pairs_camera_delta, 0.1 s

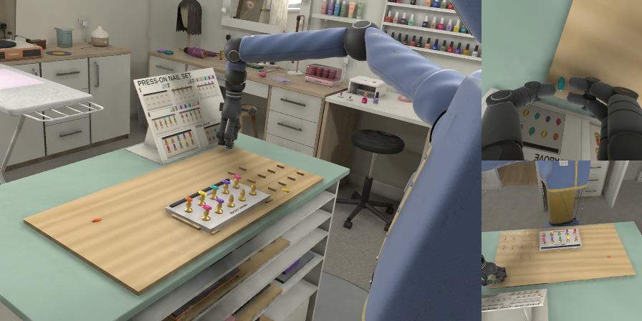R -43 -63 1787, -10 92 37, -33 32 -89, 18, tips 0 -21 158, 15 19 160, -15 20 160. Base. Camera 1443, 9 -92 -37

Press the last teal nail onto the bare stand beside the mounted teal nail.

position x=-1 y=+8 z=+2 rotation rx=-0.1 ry=+0.9 rz=+0.3 grip=-1 thumb thumb_x=+0 thumb_y=+1 thumb_z=+0 index index_x=+0 index_y=+0 index_z=+0 middle middle_x=+0 middle_y=-1 middle_z=+0 | base forward=+0 left=+0 turn_left=+0.0
